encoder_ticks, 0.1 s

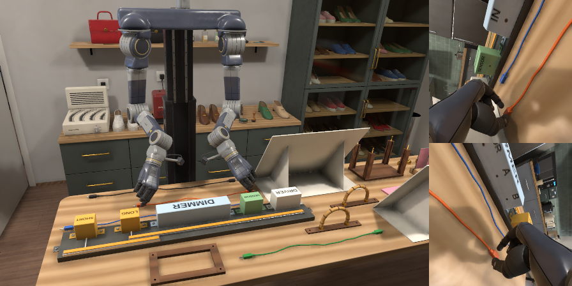R joints 62 1 -75 82 -39 -55 19, 469 -240 23, -1 -49 -87, 100 -1 0, 7, tips 15 32 124, 16 63 125, 6 43 74, -10 41 66, -21 39 59. L joints 6 6 -35 77 -43 -66 32, 473 177 24, 0 53 -84, -100 -1 0, 5, tips 15 -32 124, 16 -62 124, 6 -43 74, -10 -40 65, -21 -39 59. Torso joints 711. Base. Camera 1483 -262 704, -88 25 -41, 27 96 3
2756,2059,1191,2985,1608,1424,2267,7,15,32,124,16,63,125,6,43,74,-10,41,66,-21,39,59,2115,2120,1647,2919,1554,1302,2413,5,15,-32,124,16,-62,124,6,-43,74,-10,-40,65,-21,-39,59,711,0,0,2048

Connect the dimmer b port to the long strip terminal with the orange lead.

2756,2076,1169,2961,1607,1425,2304,4,15,33,124,16,61,125,6,43,75,-11,41,66,-21,39,60,2113,2121,1646,2897,1549,1315,2431,1,15,-32,125,16,-63,125,6,-43,75,-10,-40,66,-21,-39,60,710,0,0,2048
